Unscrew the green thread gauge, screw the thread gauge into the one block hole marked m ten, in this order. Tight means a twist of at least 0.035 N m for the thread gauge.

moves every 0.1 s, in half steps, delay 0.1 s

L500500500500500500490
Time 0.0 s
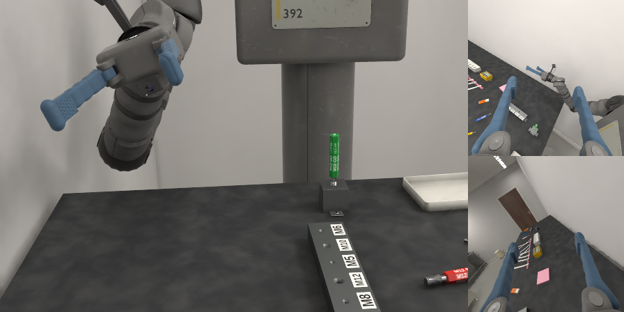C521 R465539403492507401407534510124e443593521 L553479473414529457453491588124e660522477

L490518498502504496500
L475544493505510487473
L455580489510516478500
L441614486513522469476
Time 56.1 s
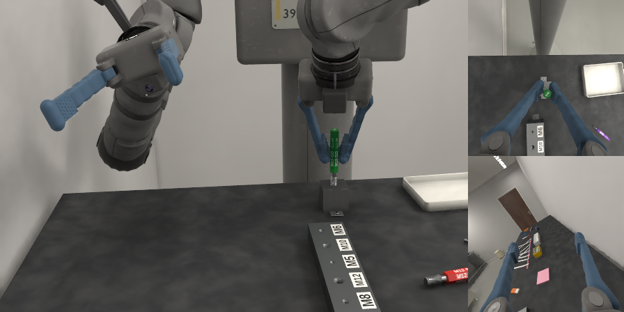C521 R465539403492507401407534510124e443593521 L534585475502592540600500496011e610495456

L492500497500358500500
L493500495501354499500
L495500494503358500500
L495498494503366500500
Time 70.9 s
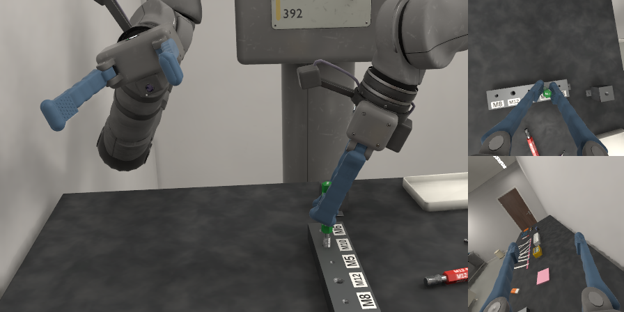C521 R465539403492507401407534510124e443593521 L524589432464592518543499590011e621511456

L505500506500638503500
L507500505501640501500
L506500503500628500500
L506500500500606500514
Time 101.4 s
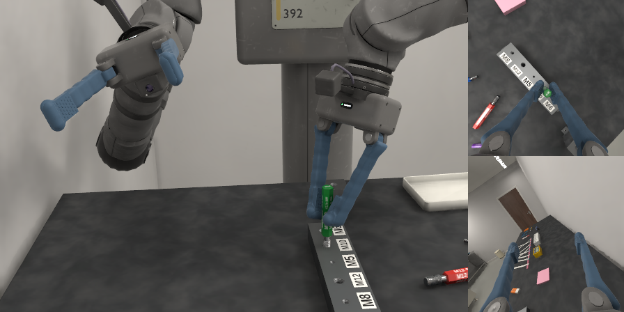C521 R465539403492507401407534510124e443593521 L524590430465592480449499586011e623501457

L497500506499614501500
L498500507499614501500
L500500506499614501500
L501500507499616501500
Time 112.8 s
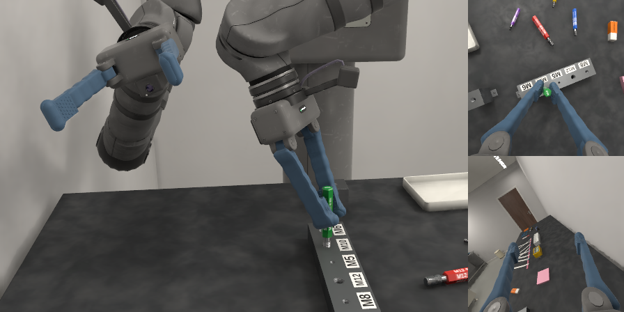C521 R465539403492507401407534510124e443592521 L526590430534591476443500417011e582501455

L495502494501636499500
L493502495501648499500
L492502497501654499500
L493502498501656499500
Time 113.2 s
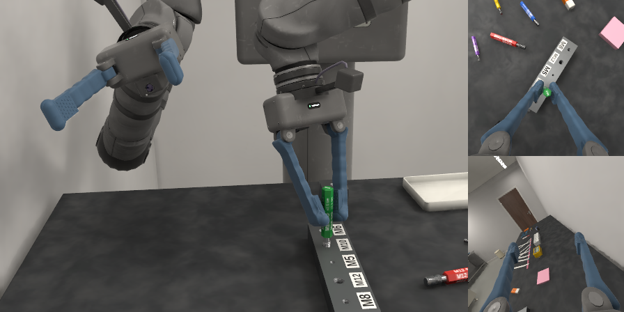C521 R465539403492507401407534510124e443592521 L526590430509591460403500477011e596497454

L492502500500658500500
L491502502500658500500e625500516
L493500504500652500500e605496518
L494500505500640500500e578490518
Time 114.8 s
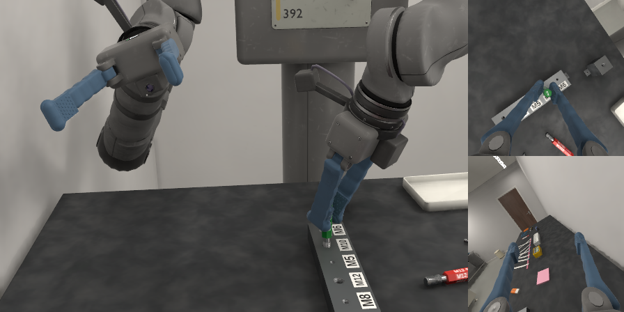C521 R465539403491507401407534510124e443593521 L524591432473591531575499566011e609506454

L503500503499564501500
L503500503499562501500
L501500501499560501500
L501500501499556501500
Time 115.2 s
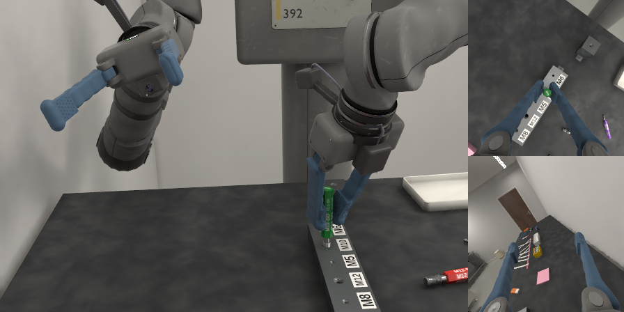C521 R465539403492507401407534510124e443593521 L525591432485591538593500538012e600506453

L501500501499546501500
L501500501499530501500
hold
hold
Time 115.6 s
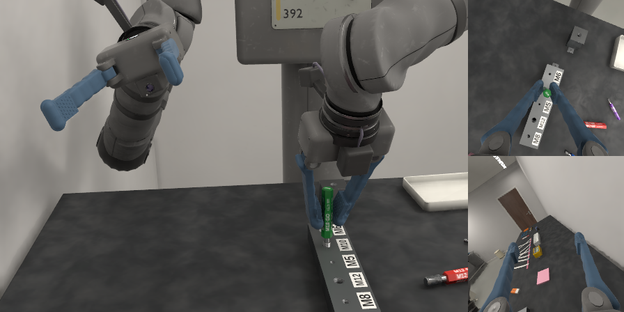C521 R465539403492507401407534510124e443593521 L525591433492591540598500519013e595506453

hold
L500500500500502500500
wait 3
L499500499500500500512
hold
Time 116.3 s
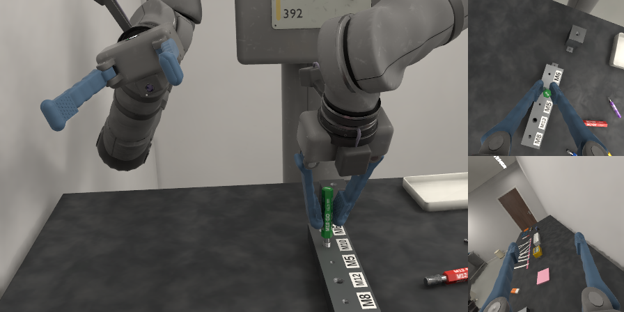C521 R465539403492507401407534510124e443592521 L525591433492591540598500518013e594506453

hold
L500500500
L500492500500500500523
L500470500
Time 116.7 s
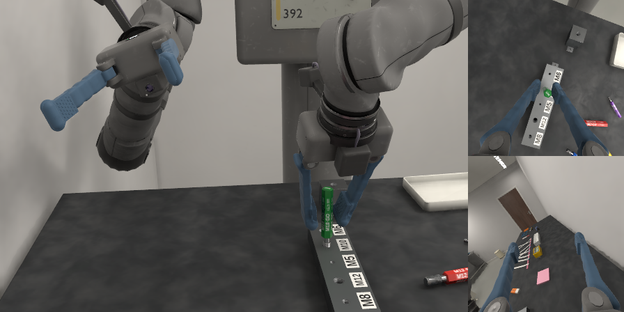C521 R465539403492507401407534510124e443592521 L525591433492591540598500518030e594506453

L501438501500496500540
L503404503500486500540
L505382506500476500540
L508380512500464500536e554426515
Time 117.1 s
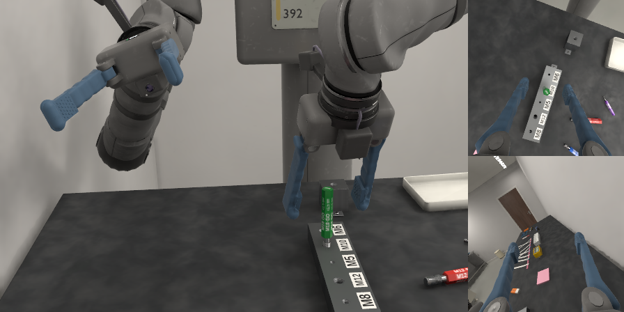C521 R465539403492507401407534510124e443592521 L525581433491591540598500521094e598499454

L509390519500458500500
L513404526501452499500
L514418528503454500500
L514434525503458500500
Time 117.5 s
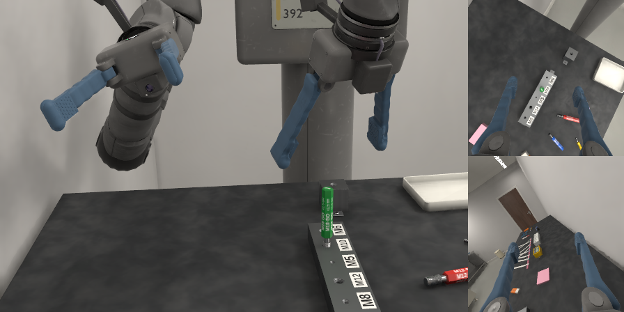C521 R465539403492507401407534510124e443592521 L526565436483592536591500542124e608489457

L513450520501468501500
L506470513
L504484507500490500500
hold
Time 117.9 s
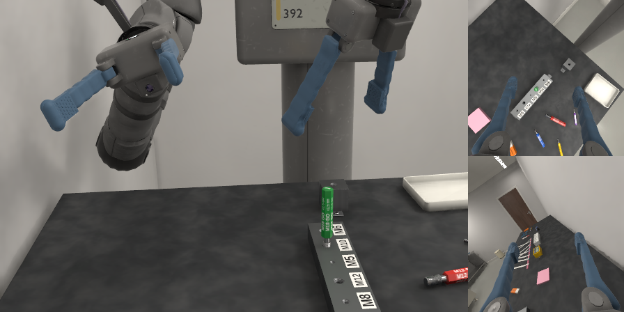C521 R465539403492507401407534510124e443592521 L528557439477591533582500557124e615486459

hold
hold
hold
hold
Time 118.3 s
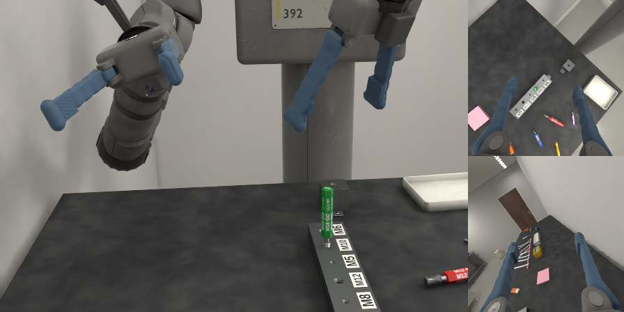C521 R465539403492507401407534510124e443592521 L528557439476591533582500558124e615486459

hold
hold
hold
hold
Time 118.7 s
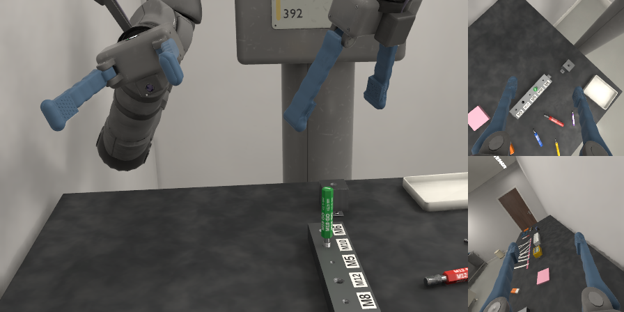C521 R465539403492507401407534510124e443592521 L528557439477591533582500558124e615486459

hold
hold
hold
hold
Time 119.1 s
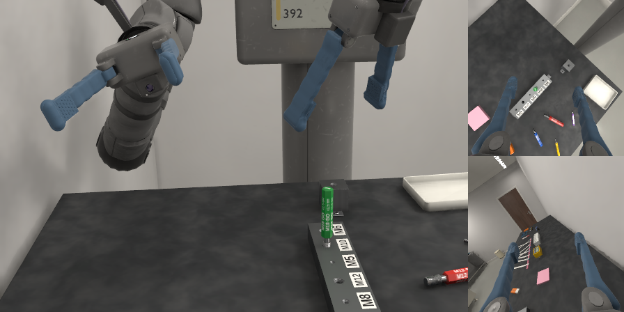C521 R465539403492507401407534510124e443592521 L528557439477591533582500558124e615486459

done
